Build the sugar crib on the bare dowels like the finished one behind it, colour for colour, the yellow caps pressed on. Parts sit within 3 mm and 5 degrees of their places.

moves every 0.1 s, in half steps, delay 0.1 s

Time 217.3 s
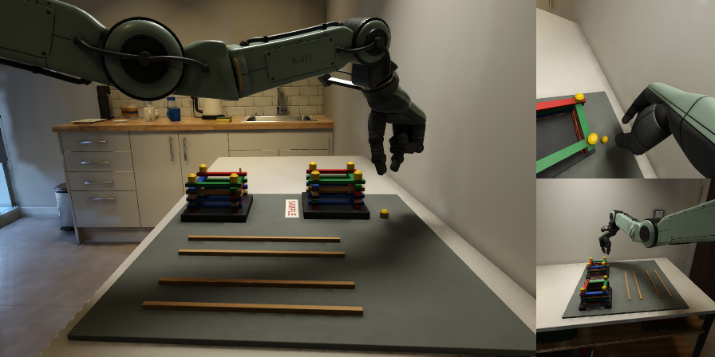C516 R559541417500600500584500554011t520535648i521578650m508553589r487549580e455493370

R500544500e500546500
R500542500e500544500
R500540500e500544500
R500532500e500542500
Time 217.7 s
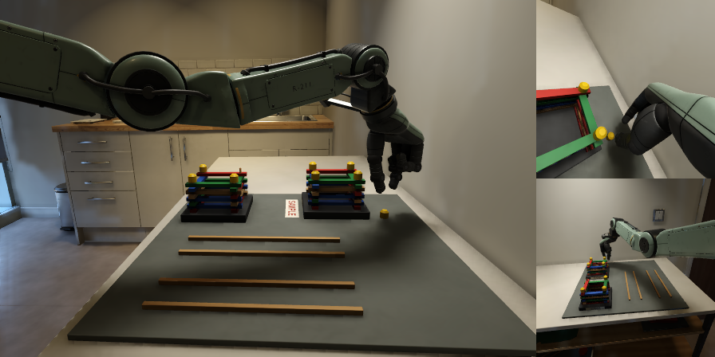C516 R559550417500600500584500554011t520535648i521578650m508553589r487549580e455502370

R500520500e498528499
R500508500
hold
hold
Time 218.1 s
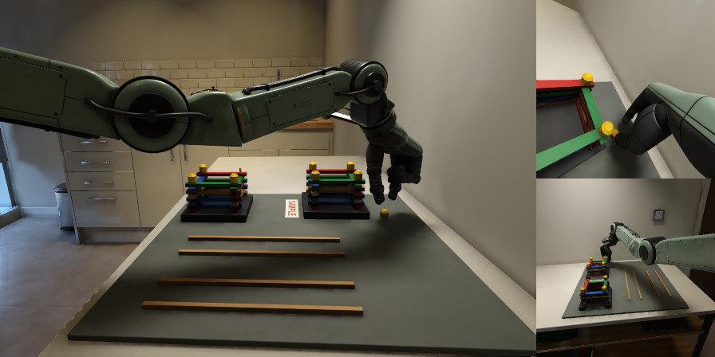C516 R560556417500600500584500554011t520535648i521578650m508553589r487549580e456508370

hold
R499518497
R498532496
R499536497
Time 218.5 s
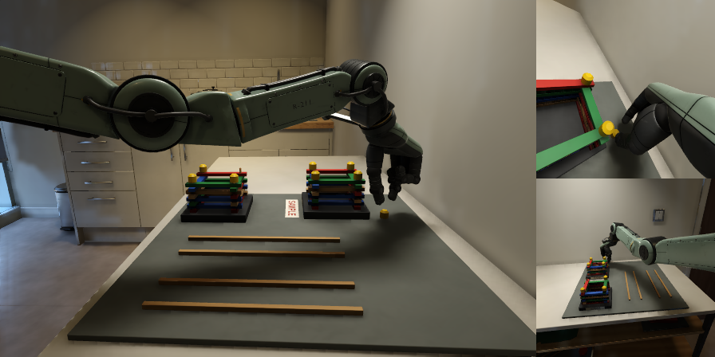C516 R559557417500600500584500554011t520535648i521578650m508553589r487549580e455509370

R501532498
R500524500
R498516499
R500506500
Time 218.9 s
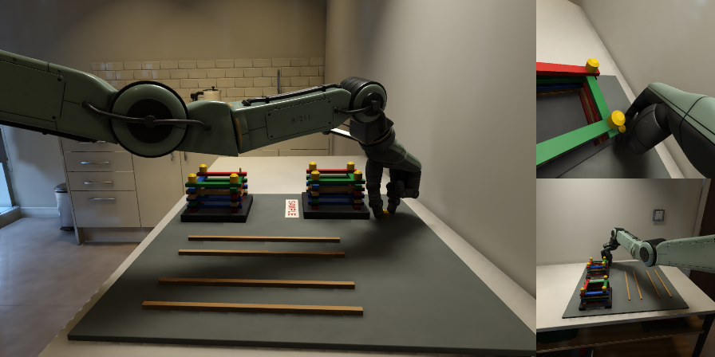C516 R559564417499600500584500554011t520535648i521578650m508553589r487549580e455510370

hold
hold
Rt500502500i500497500
Rt500503500i501496500
Rt500503500i501495500
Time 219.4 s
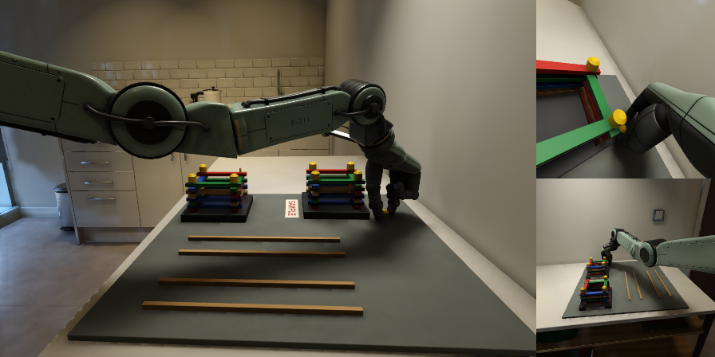C516 R559564417500600501584500554009t520536648i521576650m508553589r487549580e455510370

Rt500503501i501494500
R497506501t500503501i501493500
Rt500504500i501492499
Rt500501500i501494499
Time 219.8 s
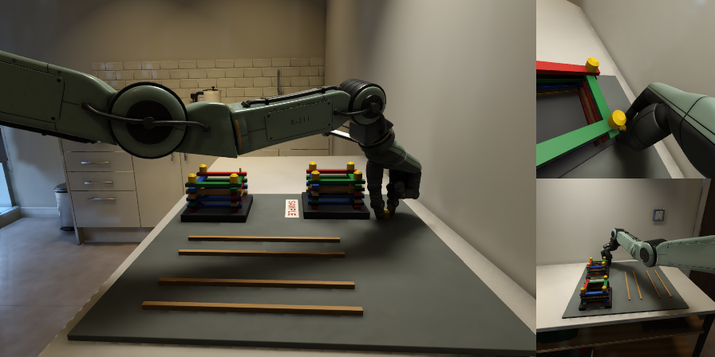C516 R560564417500600501584499554005t520539649i521574652m508553589r487549580e455510370

Rt500507498i501489497m500499499r500500499
Rt501514495i503483494m500500496r500500496
Rt502519494i504478492
Rm500500496r500500496
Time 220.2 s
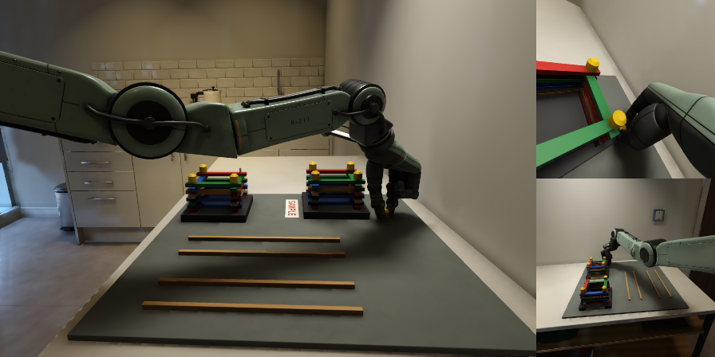C516 R560564417500600501584499554003t519541648i521572651m508553587r487549577e455511370

Rm500500496r500500497
R497502498m500500496r500500497
R497494498m500500496r500501497
R498492499
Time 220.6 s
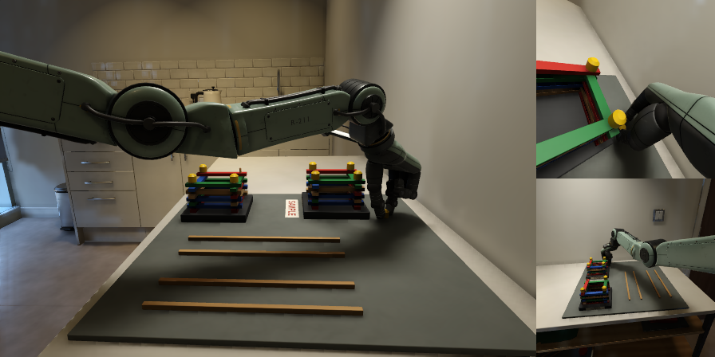C516 R559564417500600500584500554002t519541649i522572651m508553582r487549573e455511370

R500492500m500500496r500501497
hold
Rm500501497r500501497
hold
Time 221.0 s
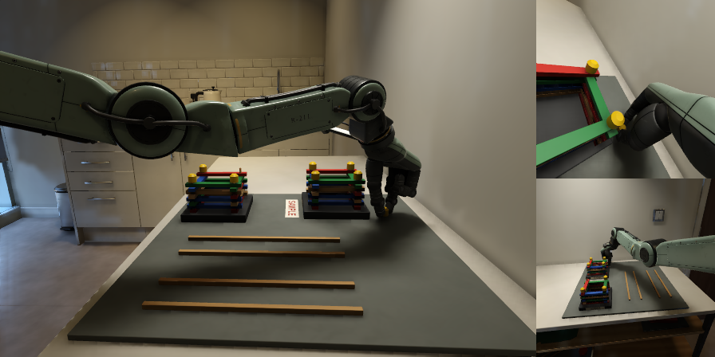C516 R559563417500600500584500554002t519541649i522572651m508553578r487550570e455510370

R500496500
R500484500t503518494m500500499r500501499e500486500
R500468500e500470500
R500452500e500462500
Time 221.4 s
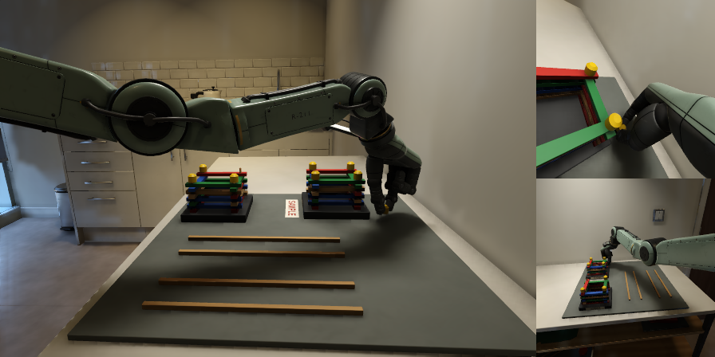C516 R559560417500600500584500554003t519541649i522572651m508554576r487551568e455509370

R498454499e500464500
R500460500e500464500
R500468500e500466500
R500468500e500466500
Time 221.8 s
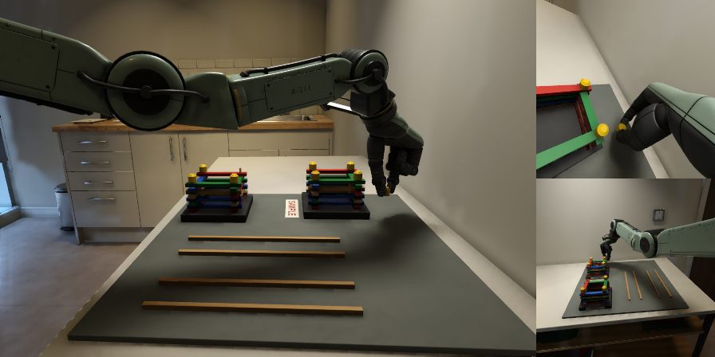C516 R559551417500600500584500554003t520541649i522572651m508554576r486552567e455501370

R500468500e500466500
R500468500e500466500
R500476500e497468501
Re497478501
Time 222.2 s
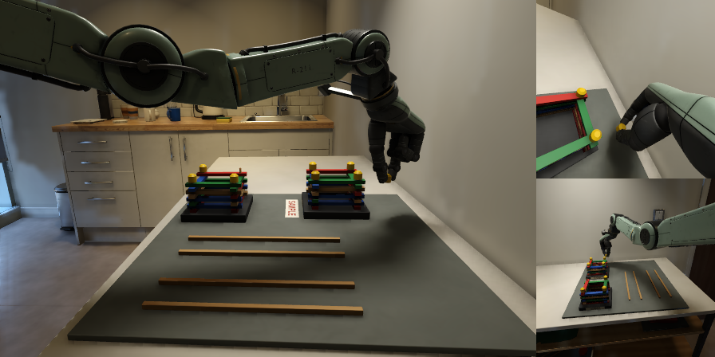C516 R559544417500600500584500554003t520541649i522572651m508554576r486552567e455493370

hold
hold
R500498500
hold
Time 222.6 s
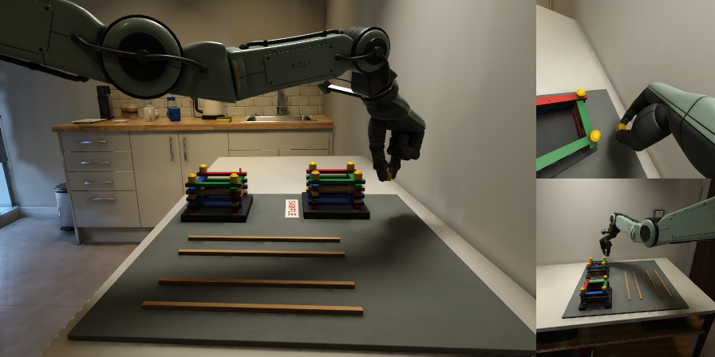C516 R559543417500600500584500554003t520541649i522572651m508554576r486552567e455491370

R498494499
R500484500
R497472501
R481458506
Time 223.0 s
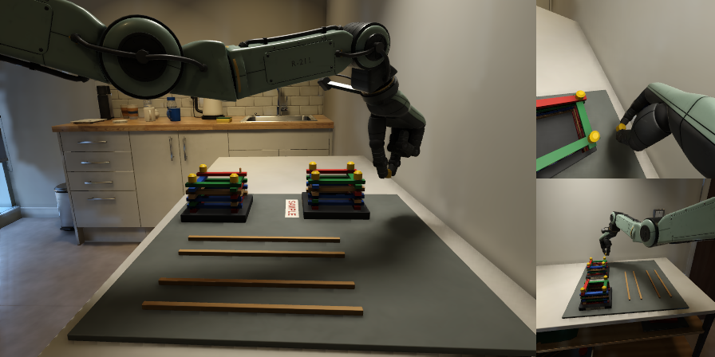C516 R559541417500600500584500554003t520541649i522572651m508554576r486552567e455491370

R463456511
R447468517500498500500t504518494i502480493
R435484521500496500500
R425494524499496502500
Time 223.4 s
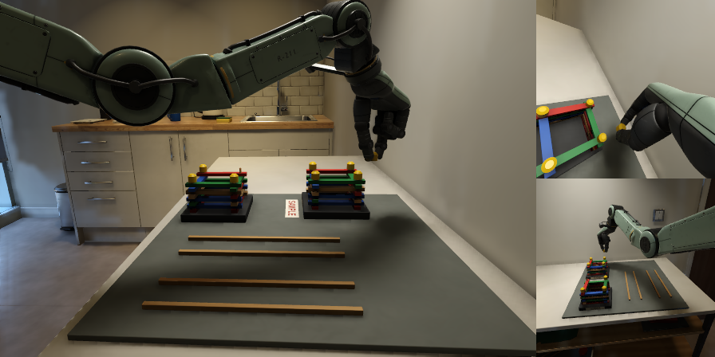C516 R550533420501600501584499555003t520541649i521572651m508554576r486552567e451499371

R416498527499494502500
R406502530499494502500
R402502530501494503500
R404502531499492504500
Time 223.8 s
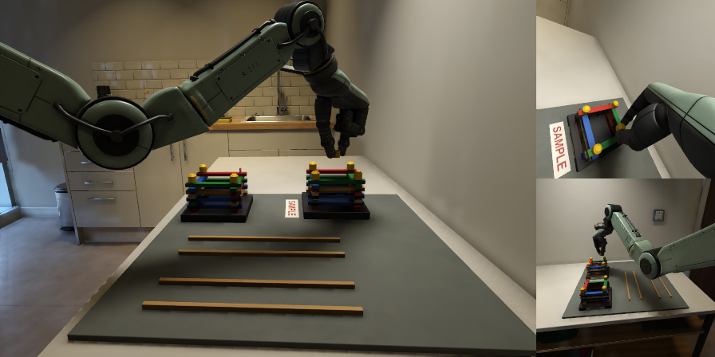C516 R531532426501600500582499558003t522541649i521572651m508554576r486552567e441515373

R404502531498492503500
R404502531499492502500
R404502531501492503500
R405500529501494503500
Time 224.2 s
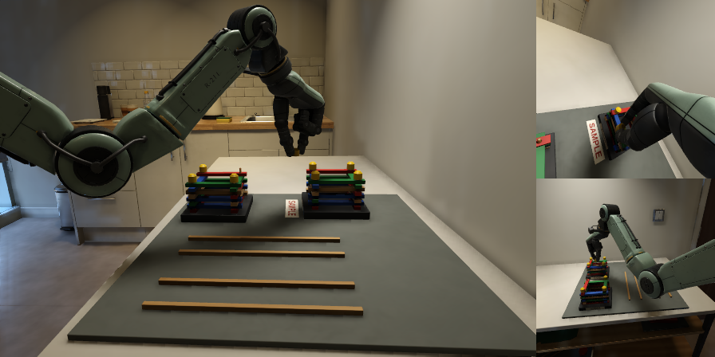C516 R513532431501600500579499562003t522541649i521572651m508554576r486552567e430526376

R407500528499494502500
R413502527t501518494
R424504525499496504500
R440508520
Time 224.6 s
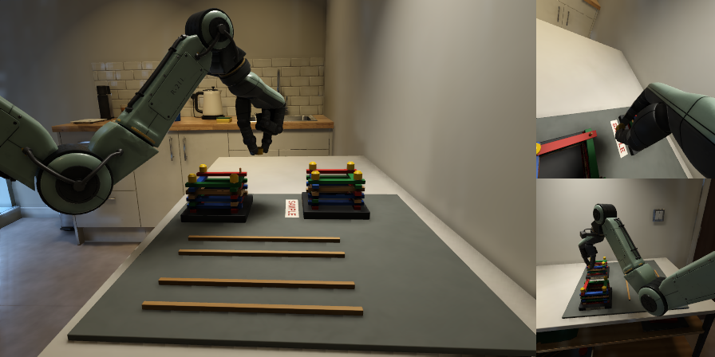C516 R493532437502600500576499565003t521541649i521572651m508554576r487552567e420534378

R457514514
R472518510
R485516504t500513496i502485495
R496512502t500508498i502490497
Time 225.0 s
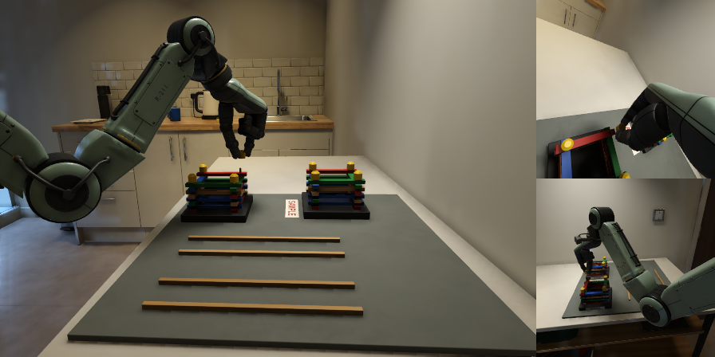C516 R482535441500600500575500566003t521541649i521572651m508554576r487552567e414537379

hold
hold
hold
R496508502
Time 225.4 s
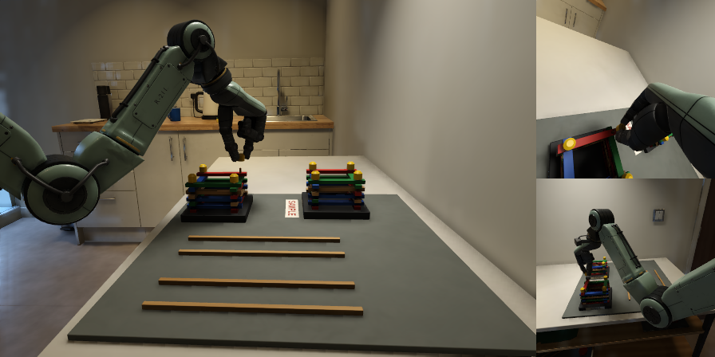C516 R482536441500600500575500566004t521540649i522572651m508554576r487552567e413538379

R495518504
R498520503
R499516502
R500512500
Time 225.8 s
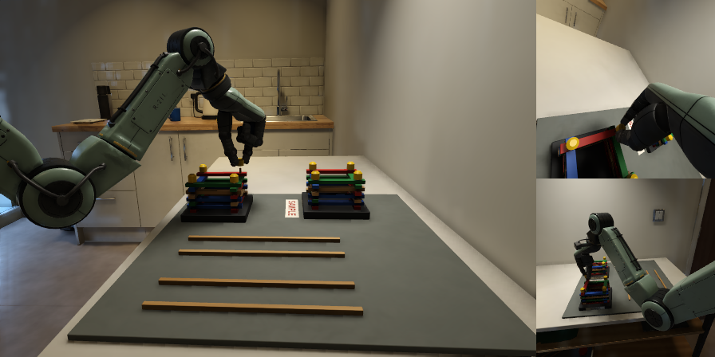C516 R481539442500600500575500566004t521540649i522572651m508554576r487552567e411539378

R500510500
R500508500
hold
hold
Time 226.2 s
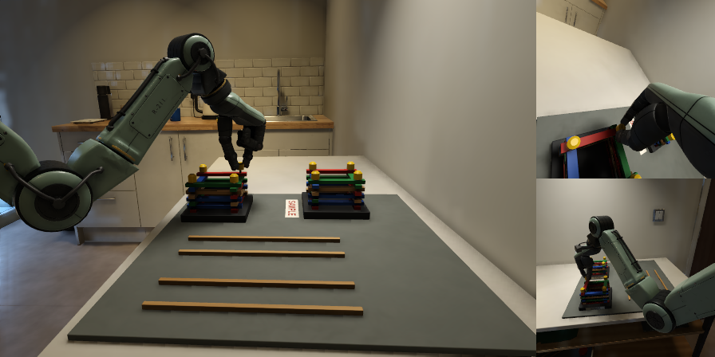C516 R481542442500600500575500566004t521540649i522572651m508554576r487552567e410540377

hold
R498502499
R500506500
R500510500
R500512500
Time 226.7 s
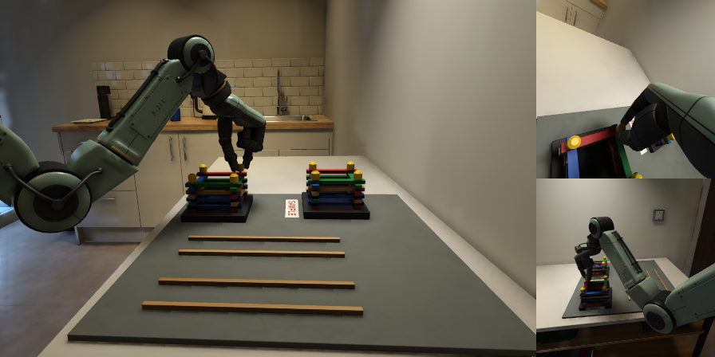C516 R481543442500600500575500566004t521540649i522572651m508554576r487552567e410540377

R500512500t500511497
R498514499t500513496i501488496
R500512500t501510497i501490497
R500512500
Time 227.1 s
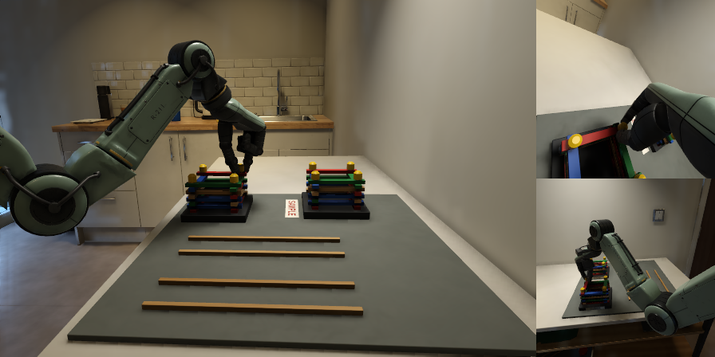C516 R481545442500600500575500566002t519541649i521571650m508554576r487552567e409541376

Rt502512497i502488497
Rt502514496i502487496
Rt503515495i503485495
Rt503517494i503483494
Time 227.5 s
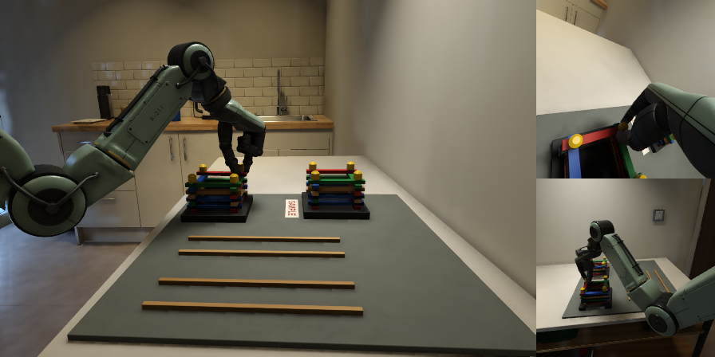C516 R481545442500600501575499566002t519541649i521571651m508554576r487552567e409542376

R498506499t503519494i503482494
hold
hold
R501506498i502481493
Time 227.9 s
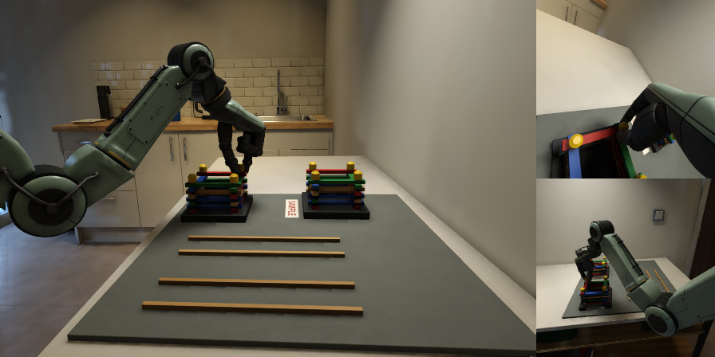C516 R481545442500600501575500566002t519541648i522571651m508554576r486552567e409542376

R500500500500500500500
hold
hold
hold
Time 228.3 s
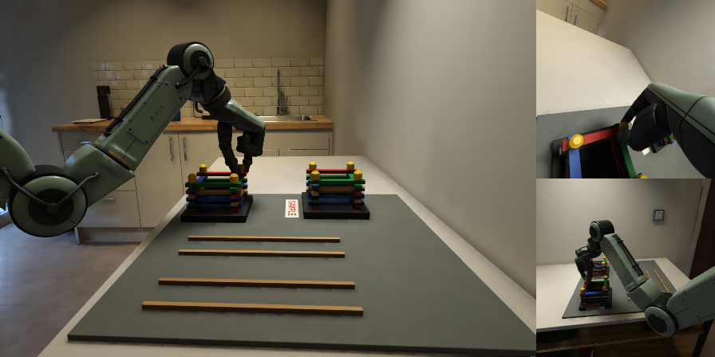C516 R481545442500600501575499566002t519541648i521571651m508554576r486552567e409542376

R500500500
hold
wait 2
Rt503513496i502487496
Rt501504499i501496499
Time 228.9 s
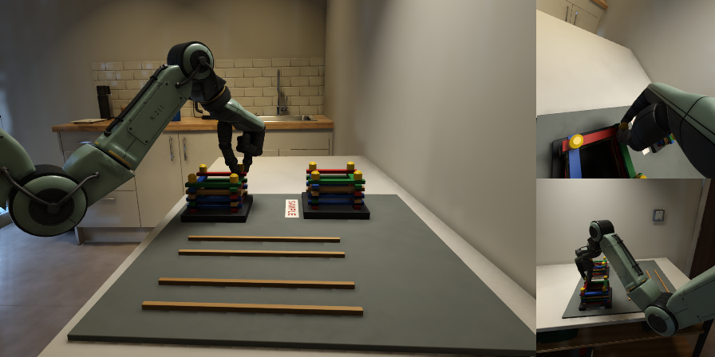C516 R481545442500600501575500566002t519541648i521571651m508554576r487552567e409542376

Rt500499500i500501500
hold
Rt500499500
Ri500501500
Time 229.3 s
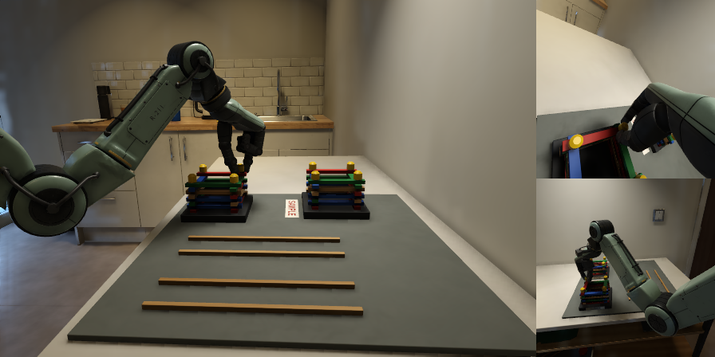C516 R481545442500600501575500566005t519539649i521573651m508554576r487552567e409542376

Rt500497500i499503500
Rt500494500i499507499m500500502r500498504
Rm500499509r500497507
Rt501498500i500503499m500500507r500497508
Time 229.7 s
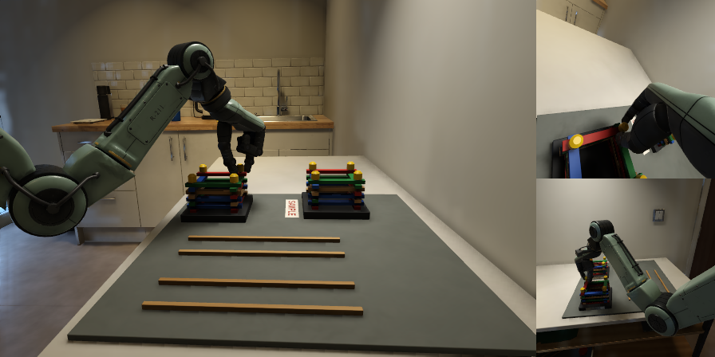C516 R481545442500600501575500566011t519535649i521577650m508554577r487550570e409542376

Ri500499500m500497506r500499507
Rt500501500m500498505r500500505
R500498500t500501500m499500506
R500492500
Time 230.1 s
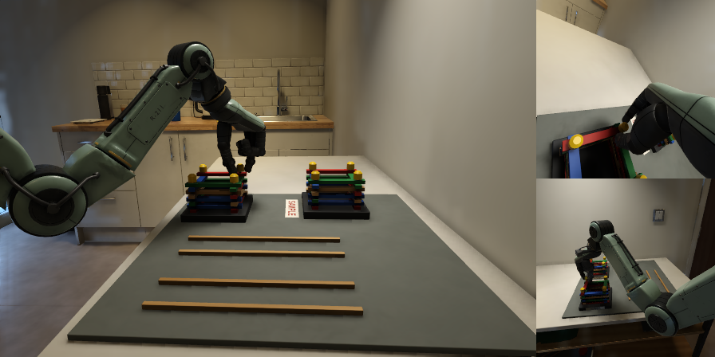C516 R481545442500600501575500566011t520534649i521578650m508551585r487548578e409542376

R501484498m500501502r500500501
R500472500
R499466502
R499472502
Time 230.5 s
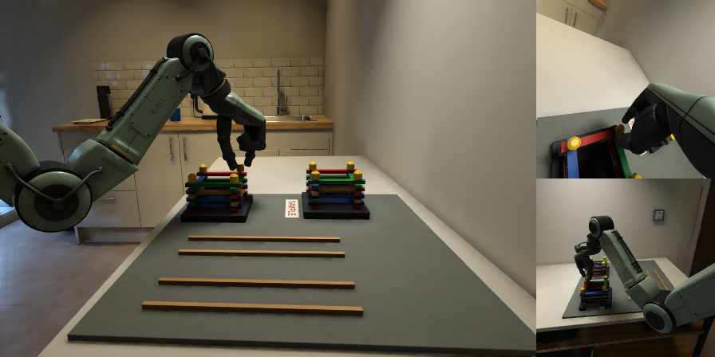C516 R481541442500600501575499566011t520535649i521578650m508552589r487548580e410540377

R499482502
hold
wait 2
Rt500504500i500496500
Rt500505500
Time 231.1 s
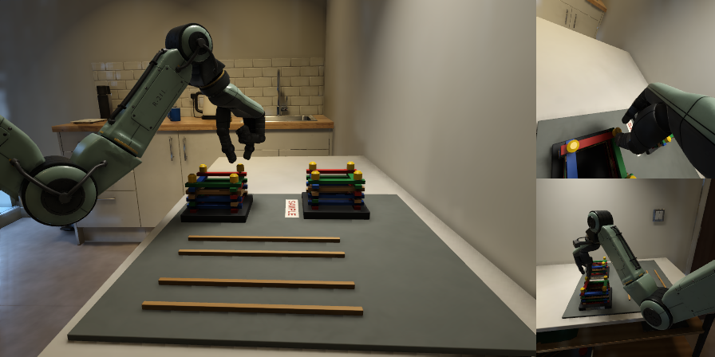C516 R481537442500600501575500566011t520535649i521578650m508552589r487548580e412539379

Rt500505500i501495500
Rt500504500i501495500
R501504498t500504500i501495500
R501510498t499504500i500495500
